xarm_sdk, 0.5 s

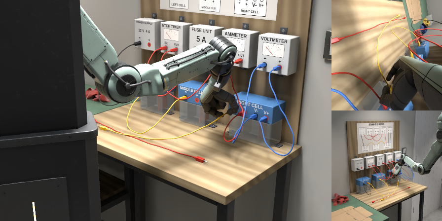R 322 -618 94, 0 -61 -79, 78 49 -38, 7, tips 22 37 129, 24 75 130, 8 52 89, -14 49 79. Base. Camera -955 -41 592, 91 -26 -33, -27 -96 0
arm.set_servo_cartesian([321.6, -617.6, 93.9, -154.6, 28.4, 134.9])
arm.set_gripper_position(54)
arm.move_thumb(21.9, 37.2, 128.6)
arm.move_index(24.0, 74.9, 130.4)
arm.move_middle(8.3, 52.2, 89.5)
arm.move_ring(-13.7, 48.6, 79.0)
base.move(0.0, 0.0, 0.0)

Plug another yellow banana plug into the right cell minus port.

arm.set_servo_cartesian([321.7, -617.8, 94.0, -154.6, 28.5, 134.9])
arm.set_gripper_position(3)
arm.move_thumb(22.0, 42.6, 128.6)
arm.move_index(24.2, 65.4, 130.6)
arm.move_middle(8.3, 52.2, 89.7)
arm.move_ring(-13.7, 48.6, 79.8)
